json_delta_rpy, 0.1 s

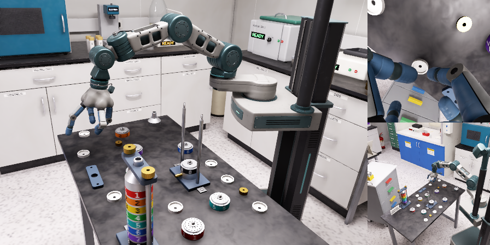R 733 207 90, 16 7 -98, -40 92 0, 47, tips 0 -33 128, 10 0 157, 0 33 127, -87 0 158. Base. Camera 539 1201 573, -11 -90 -42, -99 11 4

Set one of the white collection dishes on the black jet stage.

{"arm": {"position": {"x": 1.2, "y": 0.0, "z": -0.1}}}
